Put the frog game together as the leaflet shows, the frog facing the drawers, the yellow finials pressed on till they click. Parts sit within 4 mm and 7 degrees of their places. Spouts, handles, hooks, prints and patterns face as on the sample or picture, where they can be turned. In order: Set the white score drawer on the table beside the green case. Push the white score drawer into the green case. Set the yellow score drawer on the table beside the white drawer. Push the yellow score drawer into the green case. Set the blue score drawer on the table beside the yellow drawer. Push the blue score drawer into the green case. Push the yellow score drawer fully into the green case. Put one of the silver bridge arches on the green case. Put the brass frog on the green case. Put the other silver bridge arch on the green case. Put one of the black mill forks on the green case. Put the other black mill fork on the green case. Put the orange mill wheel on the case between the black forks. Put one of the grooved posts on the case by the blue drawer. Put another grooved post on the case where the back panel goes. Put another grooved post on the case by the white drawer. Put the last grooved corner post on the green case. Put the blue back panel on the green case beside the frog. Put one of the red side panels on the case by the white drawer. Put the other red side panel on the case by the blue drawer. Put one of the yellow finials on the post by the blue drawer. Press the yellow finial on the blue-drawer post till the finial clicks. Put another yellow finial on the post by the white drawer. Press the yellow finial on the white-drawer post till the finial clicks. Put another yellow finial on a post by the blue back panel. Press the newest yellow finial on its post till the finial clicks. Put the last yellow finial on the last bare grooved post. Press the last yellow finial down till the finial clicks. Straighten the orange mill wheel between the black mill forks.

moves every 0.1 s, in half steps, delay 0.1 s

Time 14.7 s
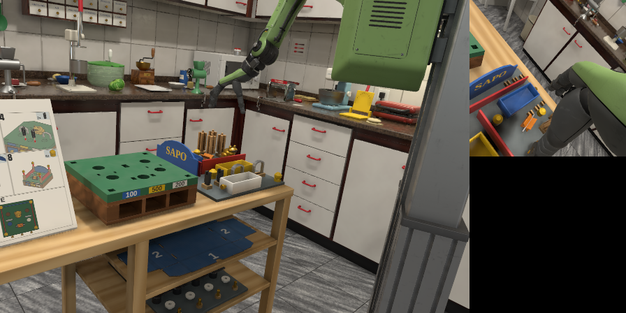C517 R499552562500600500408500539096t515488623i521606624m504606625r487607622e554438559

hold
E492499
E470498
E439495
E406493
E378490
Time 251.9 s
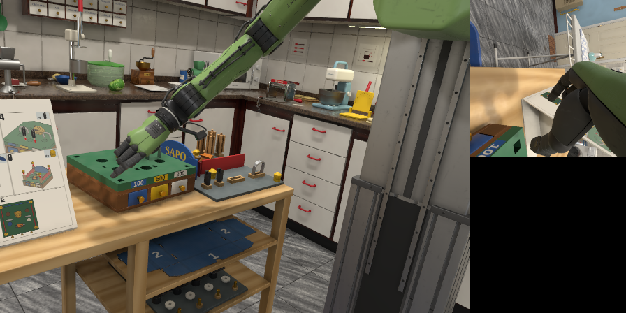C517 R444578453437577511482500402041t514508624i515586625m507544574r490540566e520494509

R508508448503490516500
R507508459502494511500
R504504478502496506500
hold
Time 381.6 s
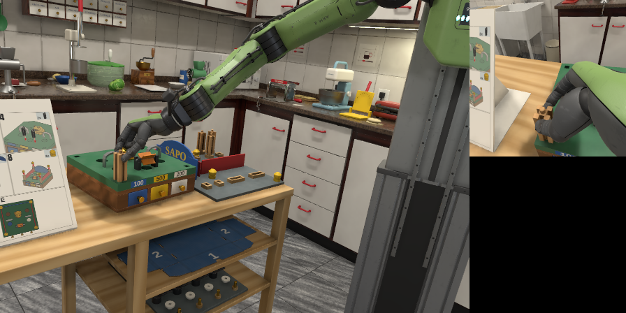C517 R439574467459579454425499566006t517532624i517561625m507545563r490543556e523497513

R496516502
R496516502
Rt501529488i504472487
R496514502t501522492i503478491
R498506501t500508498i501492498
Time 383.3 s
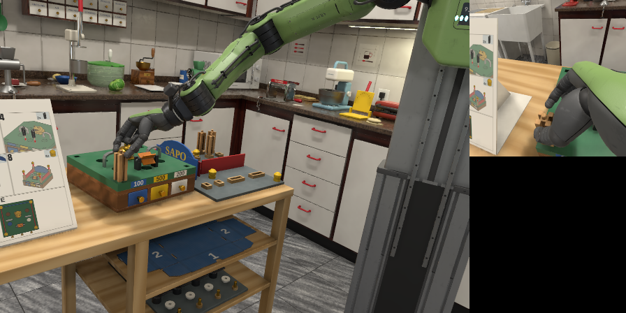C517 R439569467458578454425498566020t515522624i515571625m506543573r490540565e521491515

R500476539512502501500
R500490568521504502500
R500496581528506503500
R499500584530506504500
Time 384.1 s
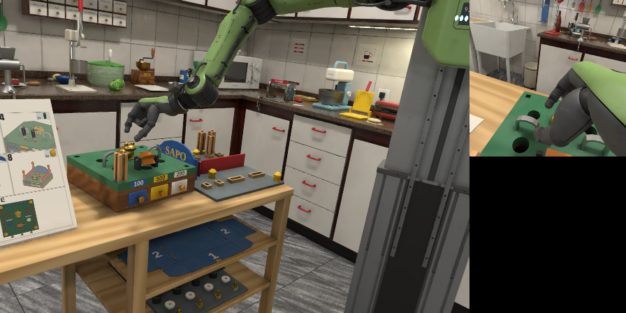C517 R438565494452586481429475566020t515522624i515571625m507543574r490540566e513472514

R499502531509502500500
R502500510504500500500
hold
hold
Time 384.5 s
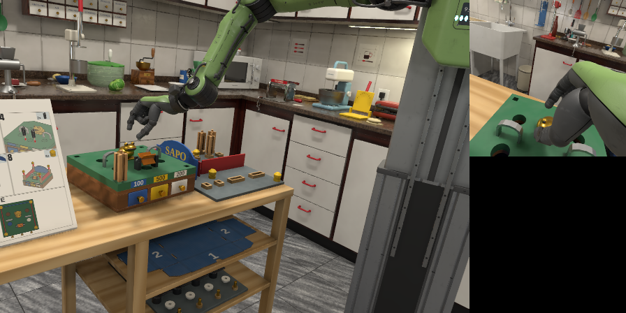C517 R438565500452587487429471564020t515522624i515571625m507543574r490540566e512471513

hold
hold
B496500502
R500500500 B486500509
B471500518
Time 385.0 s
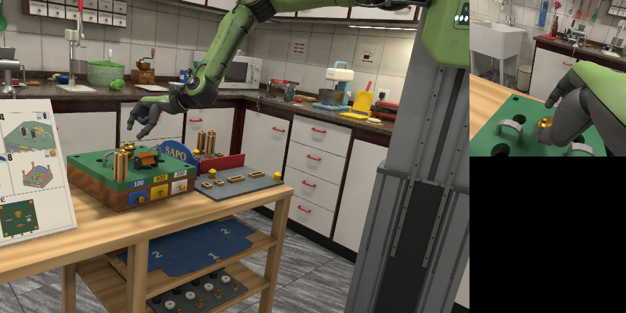C517 R438565500453587487429471564020t515522624i515571625m507543574r490540566e512471514

B458499526
R505498507 B448499532
R503498503 B442498536
B442498537
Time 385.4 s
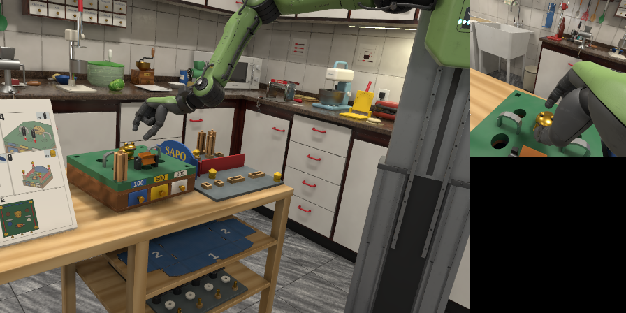C517 R444565500454587483424471559020t515522624i515571625m507543574r490540566e517471520

B447498534
B455499527
B467499519
B482500511
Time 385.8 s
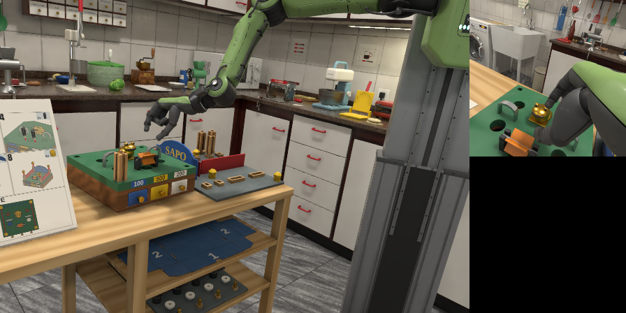C517 R451565503456587478419471551020t515522624i515571625m507543574r490540566e522471529

R499500496 B492500499
B489500484
B477501467
R503500512 B464501452
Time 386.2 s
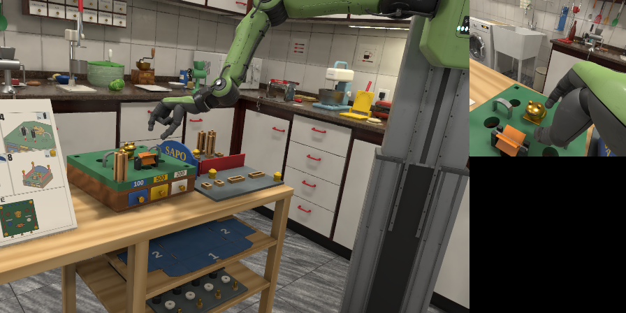C517 R453565507456587479419471551020t515522624i515571625m507543574r490540566e524471535

R506496521 B454502441
R504494513 B449503433
R503496501 B448503430
R502498495500500500500 B450503435
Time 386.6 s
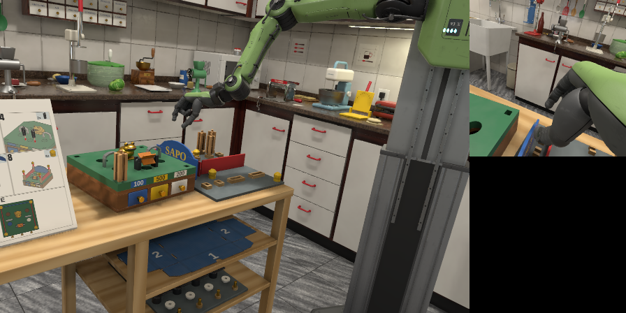C517 R464565559453587486429471564020t515522624i515571625m507543574r490540566e538471572

R501498493 B455503442
B465502453
B476501469
R496500491 B489501487
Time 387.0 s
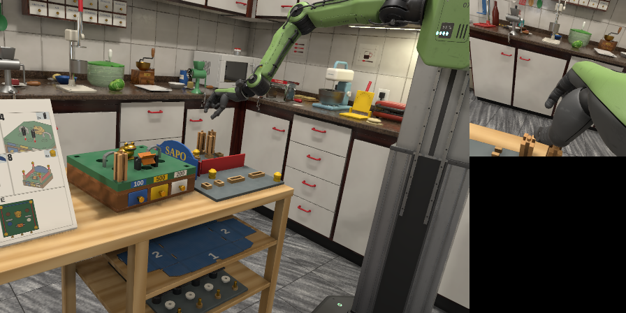C517 R486565608451587494441472576020t515522624i515571625m507543574r490540566e560470607

R492502486
R493502487
hold
hold
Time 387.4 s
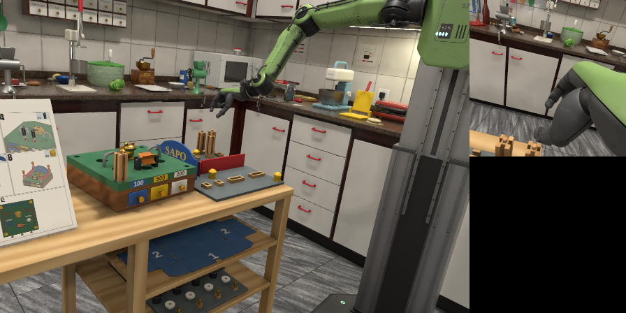C517 R488565612451587496443471577020t515522624i515571625m507543574r490540566e564471612

hold
hold
hold
R499510498494496495500 B500500500
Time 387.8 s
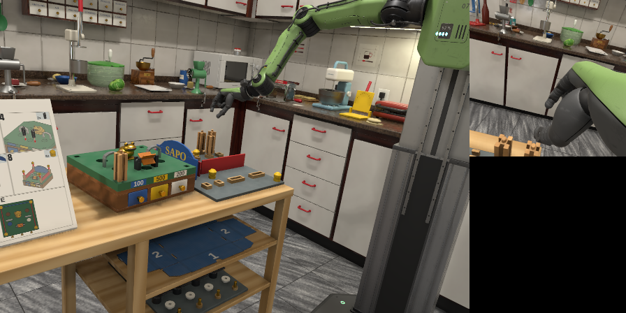C517 R488565613451587496443471577020t515522624i515571625m507543574r490540566e564471612

R498520501487492489500
R496524505482490486500
R498524504480490485500
R496522501476490487500
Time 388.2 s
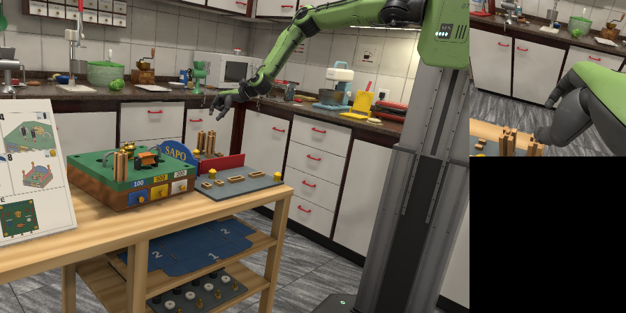C517 R488569612457589486437482576020t515522624i515571625m507543574r490540566e565472612

R496520501476492490500
R498522501482494496500
R500528500488496501500
R500536500493496505500
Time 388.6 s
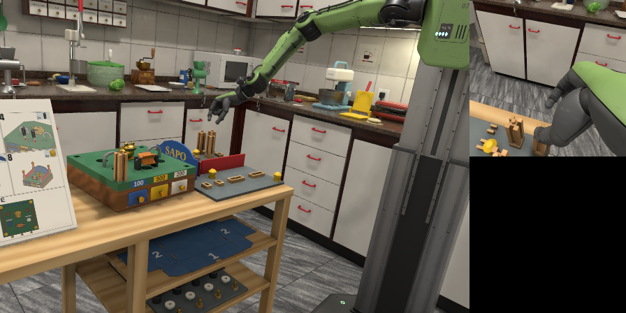C517 R488573612465588469432498573020t515522624i515571625m507543574r490540566e568476615

R499542498496498505500
R499542498
R499538498500500503500
R499532498
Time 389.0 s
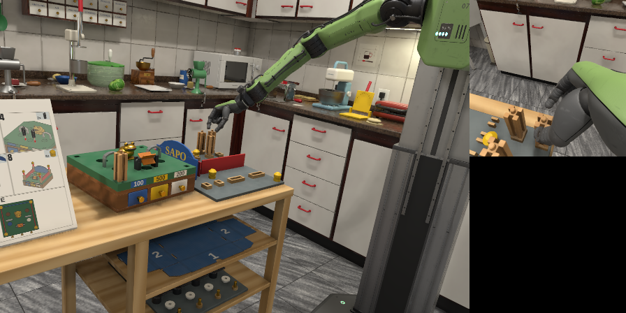C517 R488582612463586465431499572020t515522624i515571625m507543574r490540566e576491615

R499526498
R500514500
R500504500500500500500
hold
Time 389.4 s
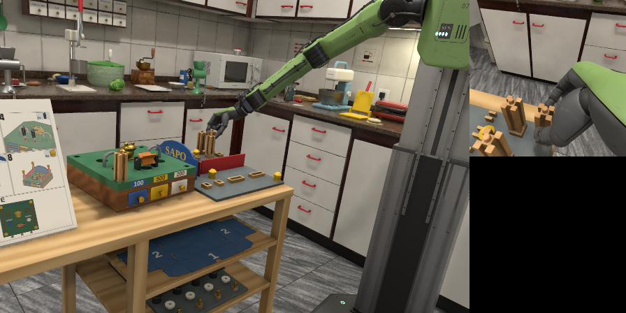C517 R488588612462586465431499572020t515522624i515571625m507543574r490540566e578499611

hold
Rt500504500i500495500
hold
Rt500504500i500495500
Rt500504500i500495500
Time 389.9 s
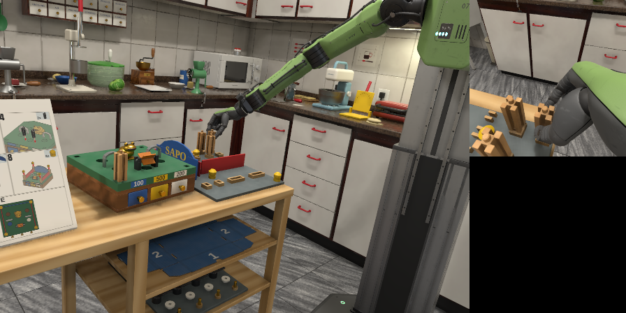C517 R487588612462586465431499572015t515525624i515567626m507543574r490540566e578499611

Ri500495500
Rt499503500i500494500
Rt499500500i500498499
Rt501512497i502488496m500500499r500500499
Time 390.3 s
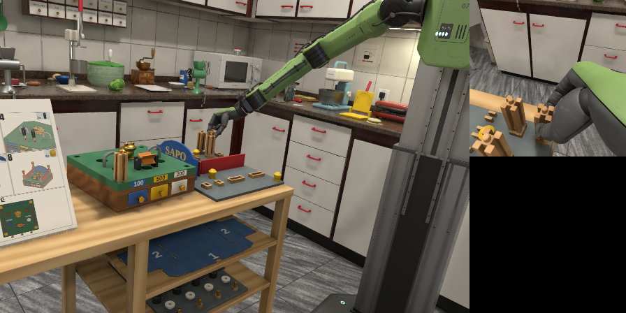C517 R487587612462586465431499572010t515528624i515563626m507543574r490540566e578499611

Rt502524492i504478491m500500497r500500497
Rt504531488i506472487
Rm500500497r500500497
Ri506472487m500500497r500500497
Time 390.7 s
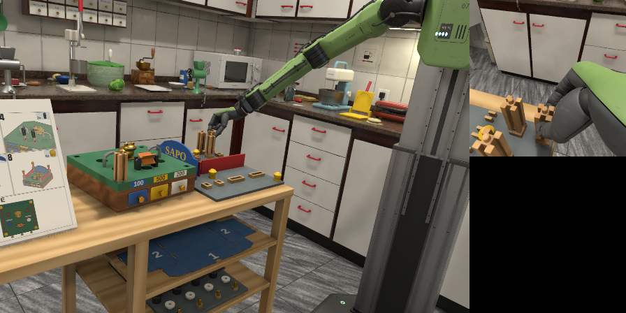C517 R487588612462586465431499572007t515530624i515561625m507544571r490540563e578499611

Rm500500497
Rm500500497r500500497
hold
R500490500m500500497r500501497
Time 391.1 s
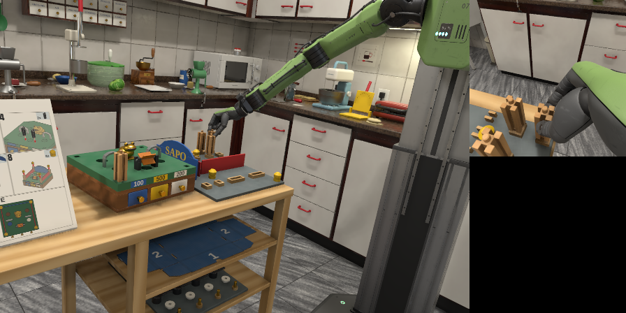C517 R487587612462586465431499572006t515531624i515561625m507544568r490540559e578499611

R500476500
R500464500m500500497
R500456500500500497500r500501499
R502450499502502496500
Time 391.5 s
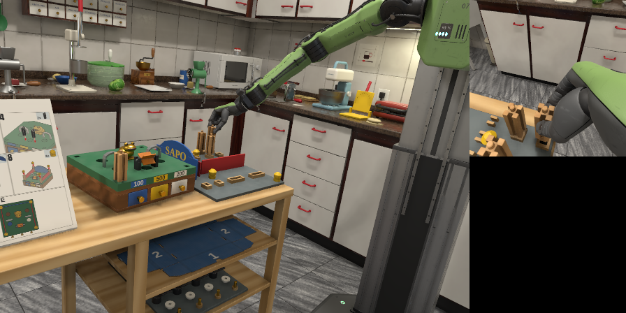C517 R487582612463586466431499572006t515531624i515561625m507544564r490541557e577493614

R499448498507504495500t503529488m500501499r500501499
R497452495514506500500
R495458493523508508500
R496460491529510513500
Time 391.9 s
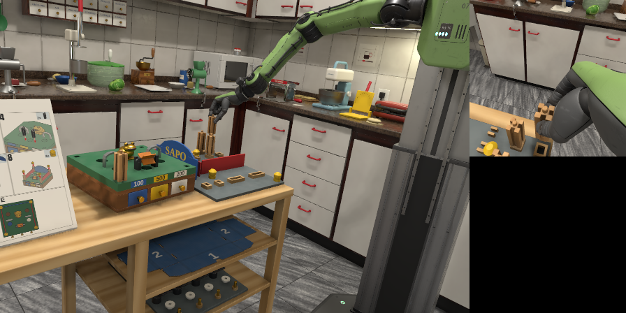C517 R486572612462589474433494574007t515531624i515561625m507545563r490542556e568476614

R496458491529510516500
R493452490527510520500
R485444486522512524500
R476438473516512526500
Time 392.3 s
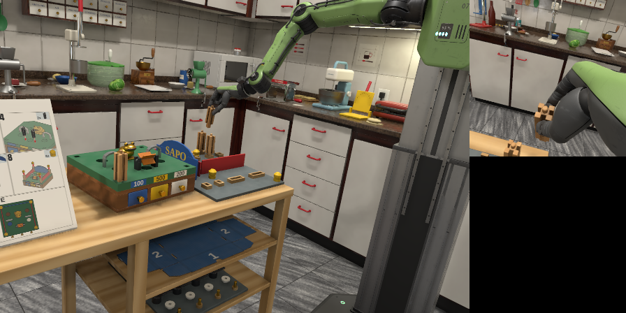C517 R484562610449586495442469575007t515531624i515561625m507545563r490542556e562469610

R468434452507508524500
R465446434496500518500
R466466418485488506500
R473488414480480497500
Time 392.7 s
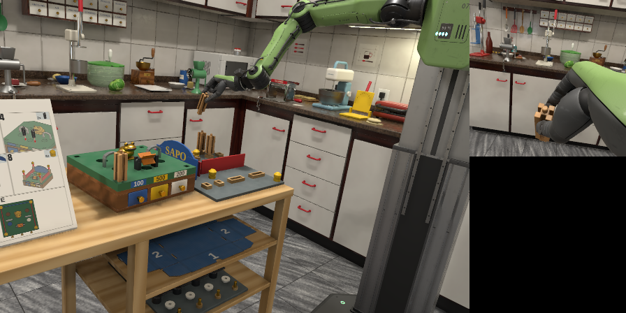C517 R477550599437577498450460577007t515531624i515561625m507545563r490542556e559468608

R477500420479476491500
R481504432479476488500
R485504444483478490500
R488498462491486494500
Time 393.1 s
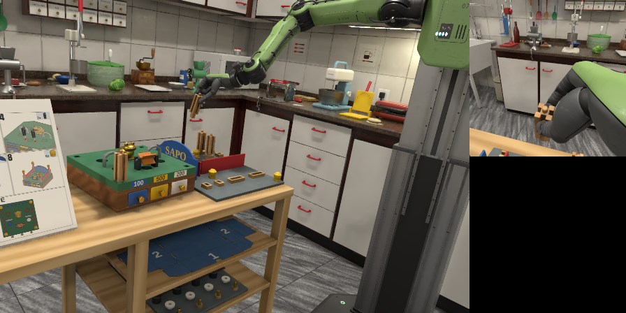C517 R473550582444579476435475572007t515531624i515561625m507545563r490542556e558468606

R489496478498496501500
R493500480502502503500
R498506470503504500500
R497508455504504499500
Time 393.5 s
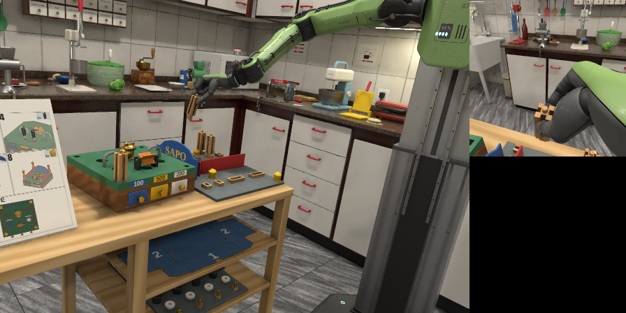C517 R471550577445579474433476570007t515531624i515561625m507545563r490542556e562476609

R493508446505504497500
R491508435504504495500
R489508427501500492500
R488508415500496490500
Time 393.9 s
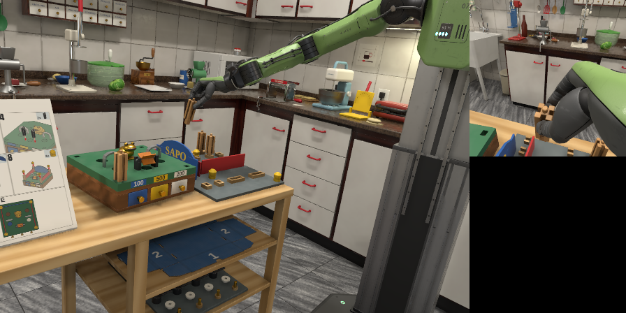C517 R470553564447582478434477572007t515531624i515561625m507545563r490542556e567496603

R487508406499494488500
R487508399498492487500
R486506394496488488500
R487504396495486489500
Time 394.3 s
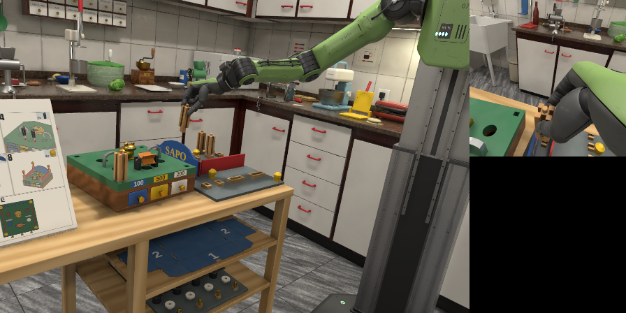C517 R467555543457586474428485568007t515531624i515561625m507545563r490542556e566511586

R488502398496484491500
R491500398494482492500
R493498397493482493500
R494496396494482495500
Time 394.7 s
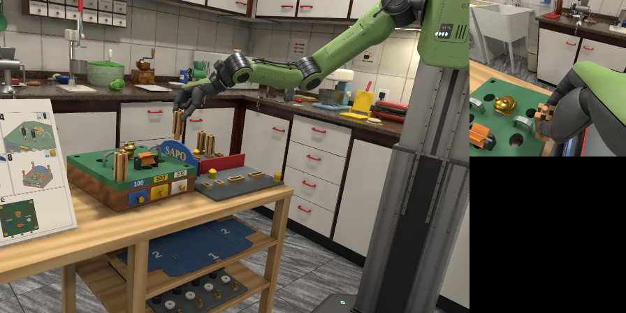C517 R465556520467588466420493559007t515531624i515561625m507545563r490542556e563517567

R494494396495480496500
R495494397495480496500
R498490398495480496500
R500490404496480498500
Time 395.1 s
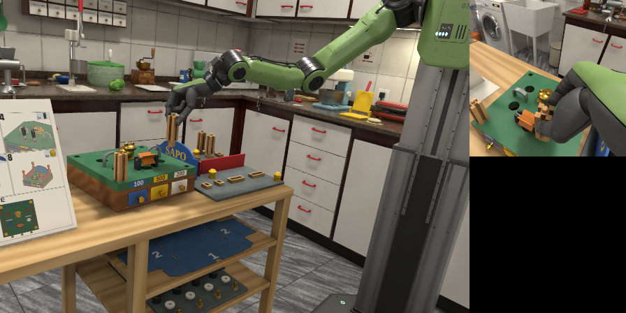C517 R464554498476588458412498547007t515531624i515561625m507545563r490542556e561516549

R501492413497482500500
R502494424496484501500
R503494436497486502500
R505496455498490501500
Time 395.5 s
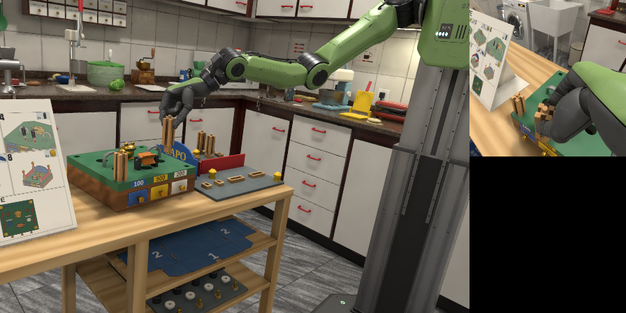C517 R465553479482587453406499535007t515531624i515561625m507545563r490542556e559513535

R502498479
hold
hold
hold
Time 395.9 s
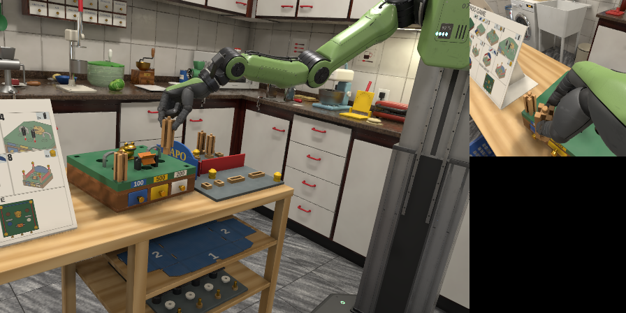C517 R465552475483586452405499532007t515531624i515561625m507545563r490542556e559511531

B502500496
B507500485
B515500468
R497502502t504529488r500501500 B523499452
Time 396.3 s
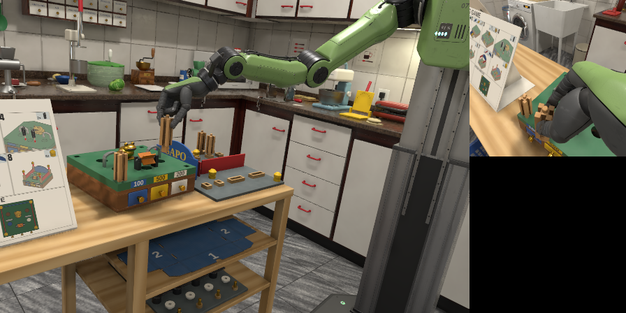C517 R462552479482586453406499535007t515531624i515561625m507545563r490542556e558511532

B528498440
R496504501 B532498433
B534498432
B533498432
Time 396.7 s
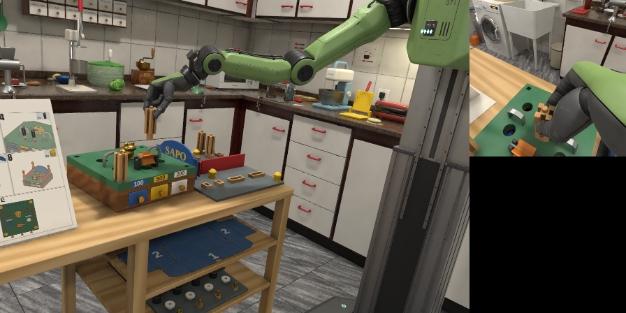C517 R446553509473586457414499551007t516531624i515561625m507545563r490543556e551511543

B530498436
B526499446
B520499460
B512499474
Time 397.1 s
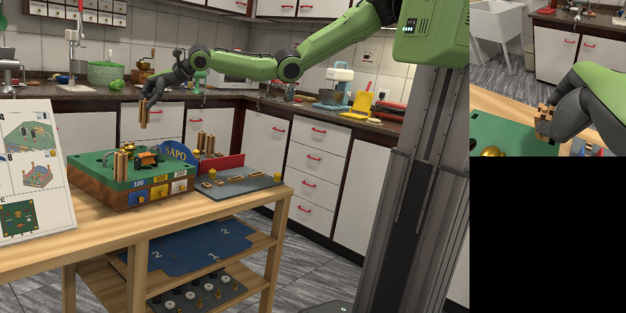C517 R435553540466586462425499566007t516531624i515561625m507545563r490543556e544511555

R504496498 B505500490
R505496496
hold
hold
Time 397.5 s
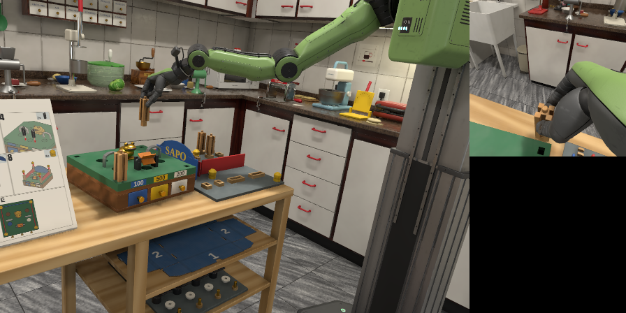C517 R434552545465586463427499568007t516531624i515561625m507545563r490543556e543511558

hold
hold
hold
hold
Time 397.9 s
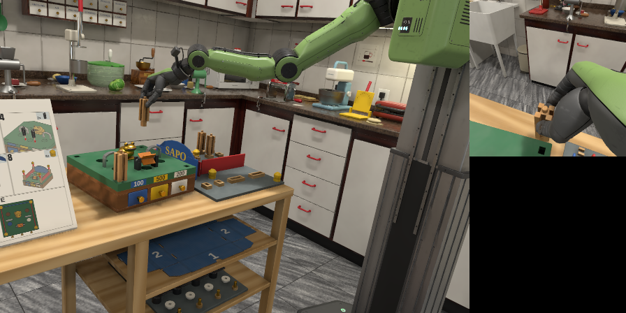C517 R434553545465586463426499568007t516531624i515561625m507545563r490543556e543511558

R499522497500498500500
R498546496498498499500
R498558496498498499500
R498554499498498499500
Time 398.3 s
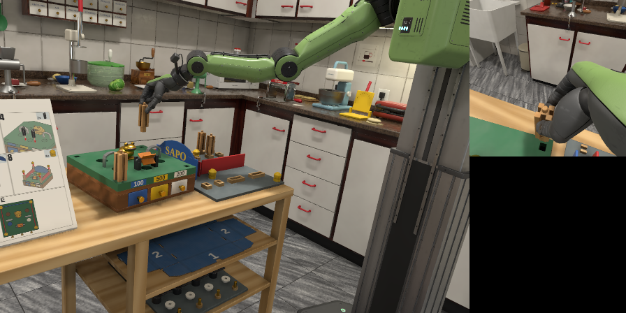C517 R434559544466586462426500567007t516531624i515561625m507545563r490543556e542510557

R500542500498498499500
R500530500
R500522500
R502516501500498500500
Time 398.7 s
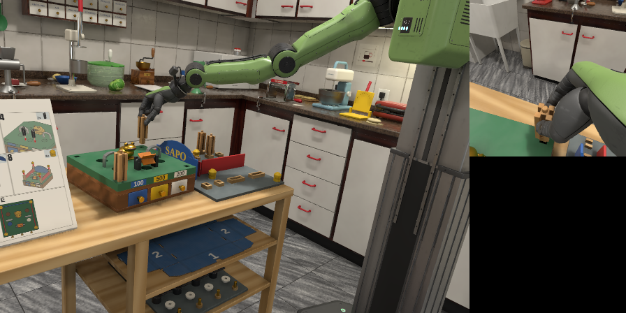C517 R434568544467586461425501566007t516531624i515561625m507545563r490543556e540507554

hold
R500500500500500500500
hold
hold
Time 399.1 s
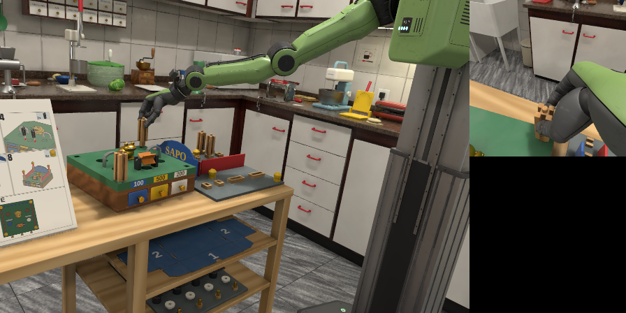C517 R434569544467586461424501566007t516531624i515561625m507545563r490543556e539506553

R500502500
R500504500
R500506500
R500506500
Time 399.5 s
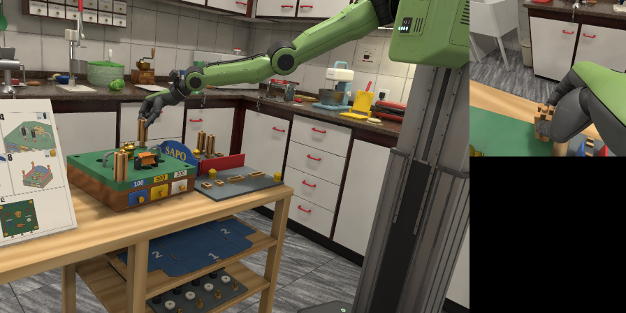C517 R434570544467586460424501565007t516531624i515561625m507545563r490543556e539506553

R500506500
R500506500500500500500
hold
hold
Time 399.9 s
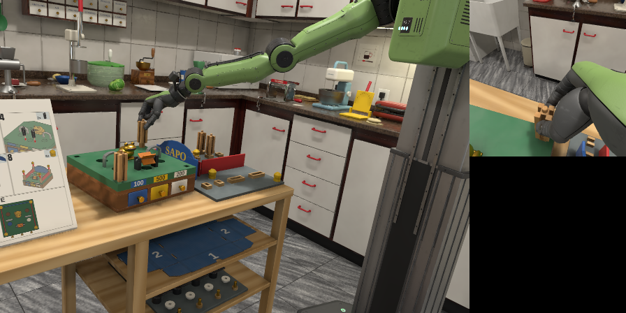C517 R434571544467586460424501565007t516531624i515561625m507545563r490543556e537504552

R503508499499500497500
R505514496500498496500
R510522494500498496500
R515528495500498496500
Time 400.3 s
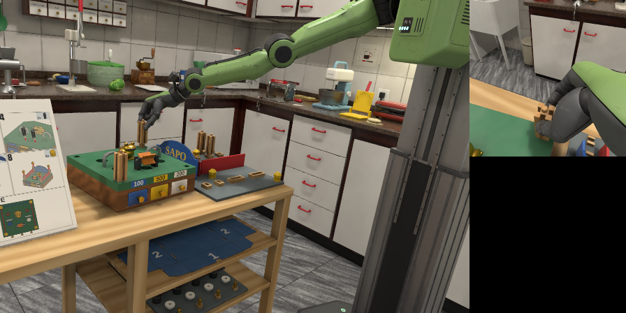C517 R434571544468586460424502565007t516531624i516561625m507545563r490543556e535501551

R516530496
R516534496i505473488
R515536495t502528489i506472487e497496494
R515536495500500493500e493492492
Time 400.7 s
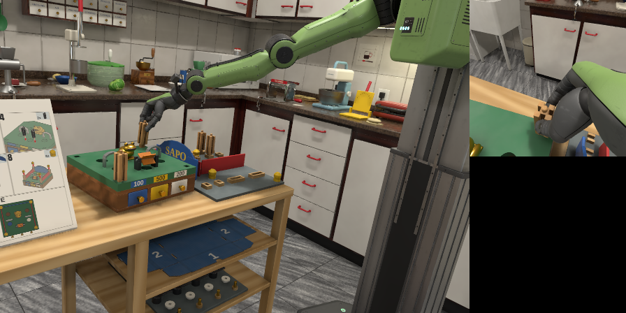C517 R435573544468586460423502564006t517532624i516560625m507545563r490543556e536501550

R515534495
R517536494
R517534494
hold
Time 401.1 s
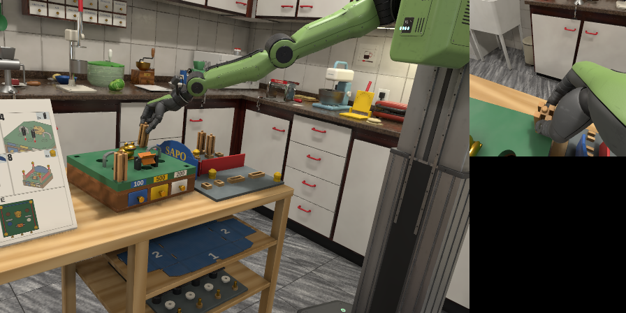C517 R436574544468586459424502564006t517531624i516560624m507545563r490543556e536501550

hold
R516522493501500482500e472450481
R519514491502502473500e461430475
R523522488500502477500e481464484
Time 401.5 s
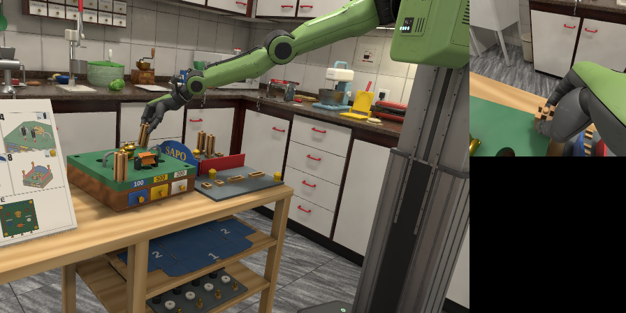C517 R436574544472587460424506565006t516532623i515561625m507545563r490543556e534498549

R530536488
R536540486
R534542485500498488500
R533546487
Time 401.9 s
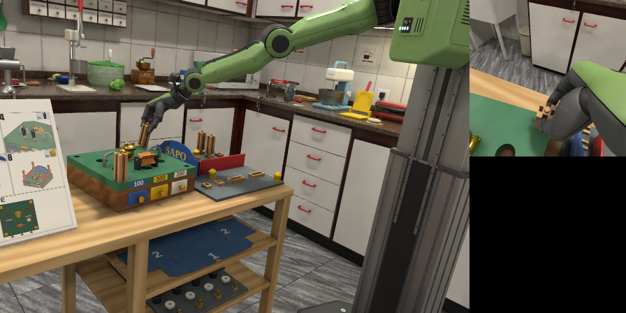C517 R437574544474588460424508565005t515534623i515563625m507545563r490543556e532494548

R535550488501500487500
hold
hold
hold
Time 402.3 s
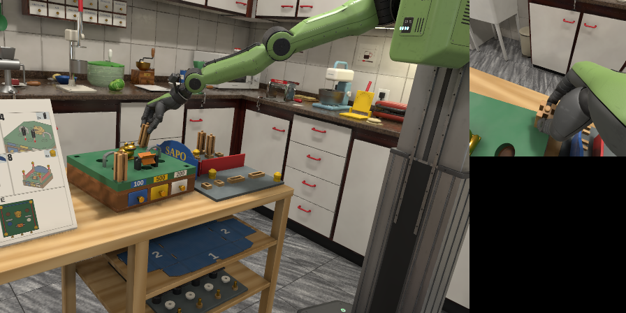C517 R437574544475588460424507565004t516535623i515564625m507545563r490543556e533496549

R524540491501500491500t502518493i504475491
R513532494499500497500t500506498i501491498
R506522494499502502500t500499500i500501500e519532504
R498512496498500503500t500498500i500503500
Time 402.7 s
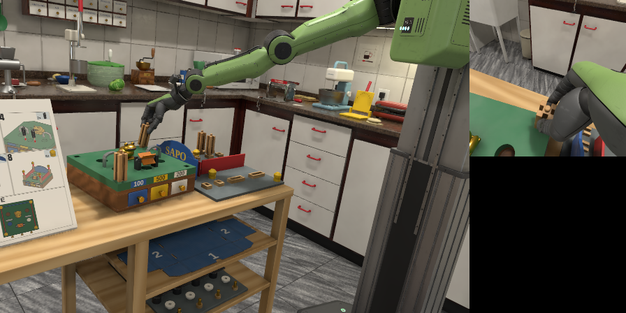C517 R437574544472588460424505565005t516534623i515563625m507545563r490543556e534498549

R492500498498500508500t500498500i500505500
R489486496498500511500t500497500i500503500
R495482497t500492500i500506500m500499505r500498504
Rt500490501i500504500m499498507r500499505
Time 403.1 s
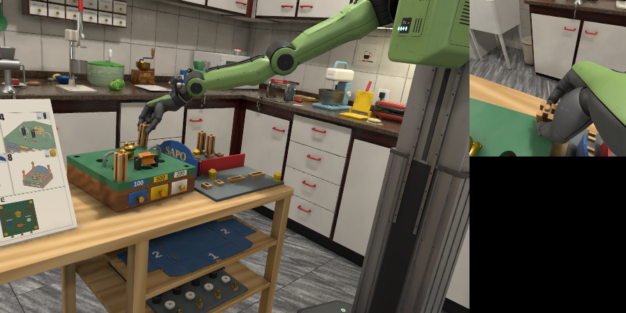C517 R435573543467586460424501565012t516529624i515569626m507545563r490543556e539506552

Rt499493501i500501500m499498507r500499505
Rt500498501m499500506r500499505
Rr500499505
Rt500501500m500500502r500499504
